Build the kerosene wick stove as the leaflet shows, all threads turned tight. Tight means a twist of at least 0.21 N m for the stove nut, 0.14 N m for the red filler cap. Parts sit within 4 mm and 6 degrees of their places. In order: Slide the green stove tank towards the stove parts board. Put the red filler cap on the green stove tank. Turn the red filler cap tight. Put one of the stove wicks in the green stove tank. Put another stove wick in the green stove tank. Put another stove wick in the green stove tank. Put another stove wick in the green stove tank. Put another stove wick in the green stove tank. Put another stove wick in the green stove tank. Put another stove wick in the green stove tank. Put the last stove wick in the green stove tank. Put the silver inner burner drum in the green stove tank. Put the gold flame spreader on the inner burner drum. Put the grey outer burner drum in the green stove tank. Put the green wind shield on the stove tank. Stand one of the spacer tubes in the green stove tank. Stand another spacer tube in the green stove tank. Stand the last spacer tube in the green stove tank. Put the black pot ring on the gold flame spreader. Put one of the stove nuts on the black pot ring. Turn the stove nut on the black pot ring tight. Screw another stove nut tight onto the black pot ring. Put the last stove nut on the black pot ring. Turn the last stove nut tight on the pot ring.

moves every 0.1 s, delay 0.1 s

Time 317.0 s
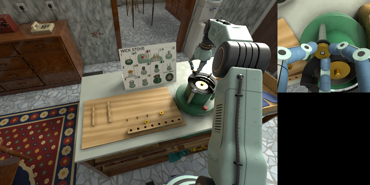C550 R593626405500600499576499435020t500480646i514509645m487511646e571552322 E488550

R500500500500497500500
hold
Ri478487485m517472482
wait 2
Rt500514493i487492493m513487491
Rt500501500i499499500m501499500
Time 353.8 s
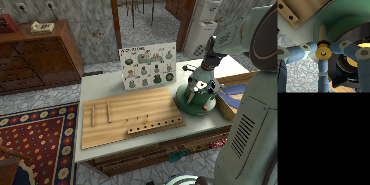C550 R581626363501600502574498567025t500479645i517510645m482510646e560519291 E488550

R500500500499441501500
R501500500499440500500i498498499m502499499
R501500500500441500500
R500500500500441500500
R500500500500441500500m502499499
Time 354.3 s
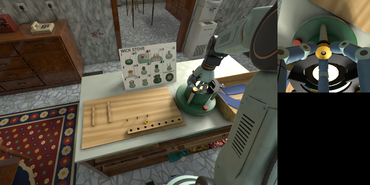C550 R581625363499600501462498593025t500479645i517511646m483510645e561519291 E488550

R500500500500441500500i498497499
R500500500500440500500
R500500500500440500500i498497499
R501500500500444500500t500499501i499498500m501501500
R501500500500465500500t500503499i494495497m505498498
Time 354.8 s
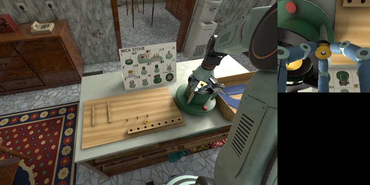C550 R580625363499600500400499508024t500479645i517511646m483509645e561519292 E488550

Rt500508497i489492494m511494495
R500500500500498500500
Rt500504498i491495496m508496497
hold
hold
R500500500500525500500
